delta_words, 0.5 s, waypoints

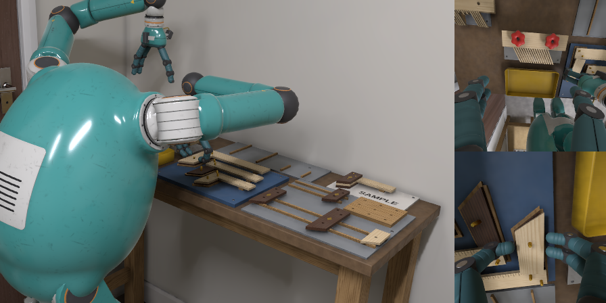R -67 627 1647, 3 100 5, -72 -2 69, 45, tips 0 -31 129, 12 30 131, -12 30 131. L -210 403 1793, 0 100 0, 79 0 -61, 126, tips 0 75 145, 12 -74 147, -12 -74 147. Base. Camera 640, 2 34 94, 100 -5 0

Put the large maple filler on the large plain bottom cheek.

R right 0 close 9t500505500i500495500m500495500 L right 0
